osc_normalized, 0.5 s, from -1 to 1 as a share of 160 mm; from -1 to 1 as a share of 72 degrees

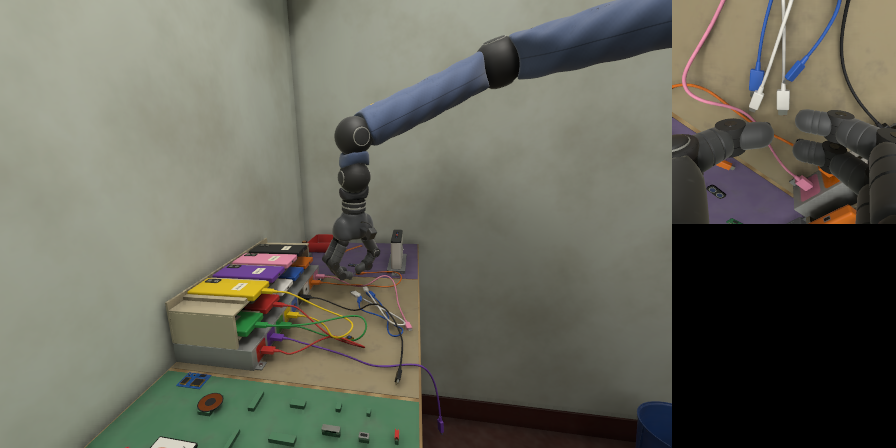R 881 -236 862, 10 -7 -99, 53 85 -1, 18, tips 0 -21 159, 15 19 160, -15 19 160. Base. Camera 495 499 1200, 49 -84 -23, -87 -49 -5

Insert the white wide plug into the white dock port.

[-0.015, 0.000, -0.305, -0.016, 0.119, 0.022, 0.75, 0.000, 0.000, 0.000, 0.000, 0.006, 0.001, 0.000, 0.000, 0.000, 0.000, 0.000, 0.000]
